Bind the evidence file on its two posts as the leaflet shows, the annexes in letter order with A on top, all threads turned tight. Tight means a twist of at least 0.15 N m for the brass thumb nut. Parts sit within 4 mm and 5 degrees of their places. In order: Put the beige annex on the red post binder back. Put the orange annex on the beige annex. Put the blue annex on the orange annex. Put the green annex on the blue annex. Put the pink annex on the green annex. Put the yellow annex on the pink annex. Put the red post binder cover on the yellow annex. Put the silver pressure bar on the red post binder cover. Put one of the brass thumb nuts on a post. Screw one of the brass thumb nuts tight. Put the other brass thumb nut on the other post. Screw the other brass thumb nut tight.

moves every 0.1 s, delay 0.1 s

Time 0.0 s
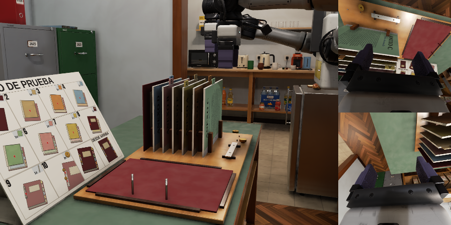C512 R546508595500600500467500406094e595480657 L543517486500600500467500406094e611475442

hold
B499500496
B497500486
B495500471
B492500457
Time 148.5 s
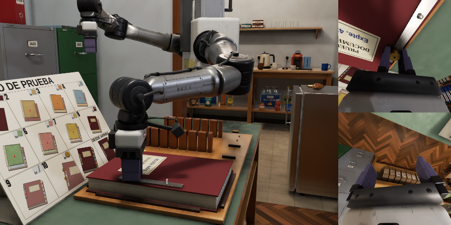C512 R424508576500600500516500401094e437480655 L479574420499600501482501402022e544520470

L501500500499562501500
L501500499499561501500
L501500499499561500500
L501500499499561500500
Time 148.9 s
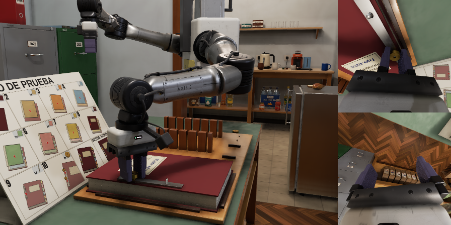C512 R424508576500600500516500401094e437480655 L479574420499600501412500452022e544520470

L501500499500562501510
L501500499500561501500
L500500499499553501500
L500500499499512500500
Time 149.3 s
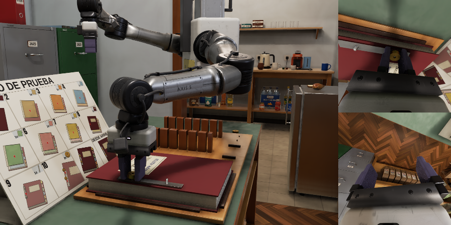C512 R424508576500600500516500401094e437480655 L480574420500600501408499539024e544520470

L500500500500467500500
L499500501500443500500
L500500500500439500500e500498499
L500501500501439500500
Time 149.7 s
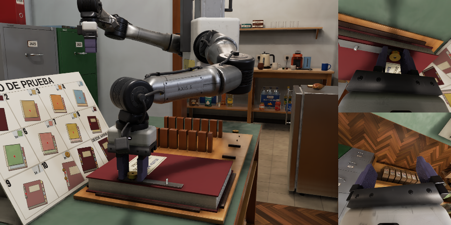C512 R424508576500600500516500401094e437480655 L480574420499600500401499516032e544520470

L500500500501438500500
L500500500501438499500
L500500500500439499500
L500500500500439500500
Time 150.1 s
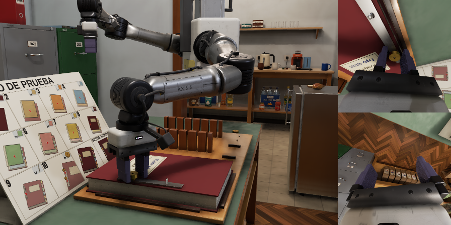C512 R424508576500600500516500401094e437480655 L480574420499600501426500432032e544520470

L500500500500439500500
L500500500501439500500
L500500500501439499500
L500500500501439499500
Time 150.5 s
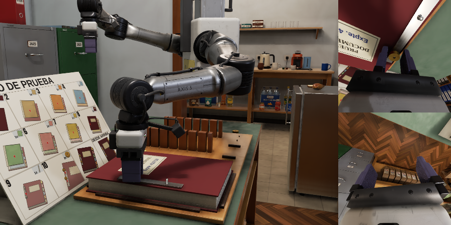C512 R424508576500600500516500401094e437480655 L480574420499600500507501400032e544521470

L500500500500439500500e500498499
L500500500500438500500
L500499500500439500468
L500500501501439500500
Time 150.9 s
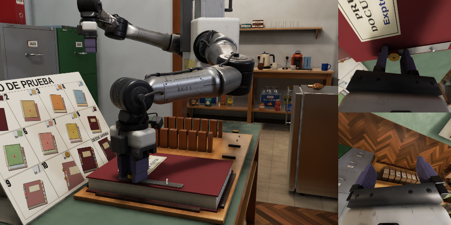C512 R424508576500600500516500401094e437480655 L480574420499600500582501443032e544521470

L500500501501443500500
L500501500500464499500
L500501499500486499500
hold
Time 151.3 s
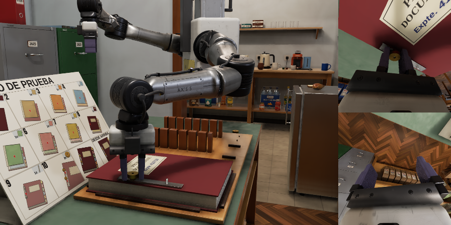C512 R424508576500600500516500401094e437480655 L479574420499600501599500514024e544522471

hold
hold
hold
L501501499499522500500
L501501499499544500500
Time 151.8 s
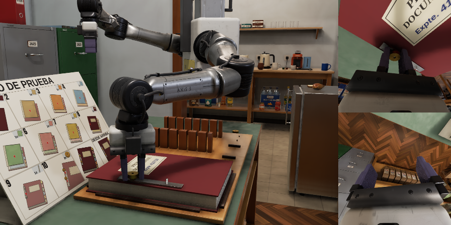C512 R424508576500600500516500401094e437480655 L479574420500600501599500514024e543522471

L500501499500554501500
L500501499500555501500
L500501499499555500500
L500500500499555500500
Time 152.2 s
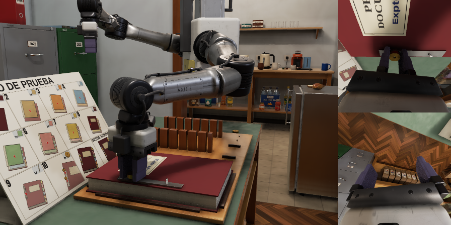C512 R424508576500600500516500401094e437480655 L480574420499600501581501442024e543522471

L500500500499555500500
L500501500500555500500
L500500500500554501500
L500500500500551501500
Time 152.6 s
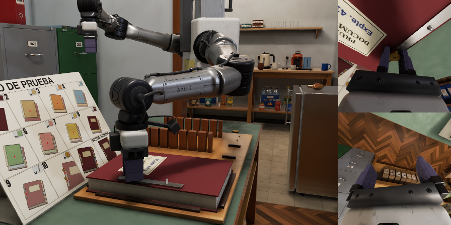C512 R424508576500600500516500401094e437480655 L480574420500600501515501401024e544521470

L500500500499539500500
L500500500500527500500
L500500500500520500500
L500500500500500500500
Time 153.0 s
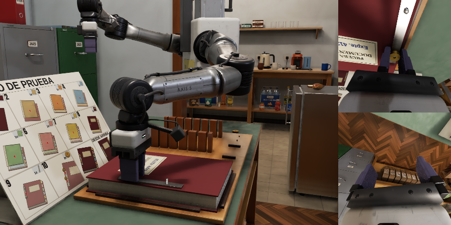C512 R424508576500600500516500401094e437480655 L480574420499600501465501406022e544521470

hold
hold
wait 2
L500500500500503500500
L500500500500524500500
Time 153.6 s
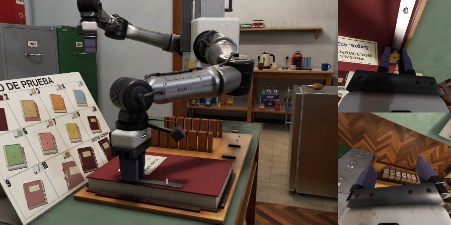C512 R424508576500600500516500401094e437480655 L480574420499600501467500406022e544521470

L500500500500548500500
L500500500500560500500
L500500500500562501500
L500500500500563501500
